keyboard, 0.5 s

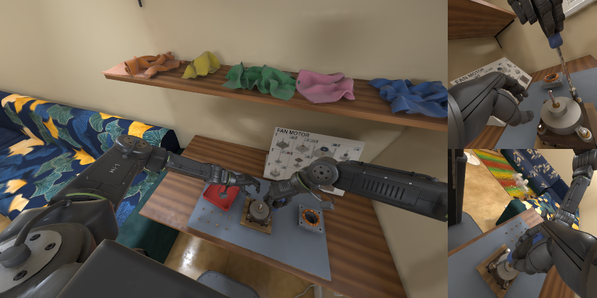R 181 505 224, 6 100 -4, -100 6 6, 21, tips 12 21 104, 21 54 105, 5 56 105, -8 36 47, -18 35 43. L 128 601 323, 48 86 -18, -86 43 -26, 26, tips 12 -20 104, 20 -59 106, 5 -58 105, -8 -34 55, -18 -33 50. Base. Camera 752, 0 71 70, 100 0 0

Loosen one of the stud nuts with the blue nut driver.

R> d1 f1 w2 e48 x15
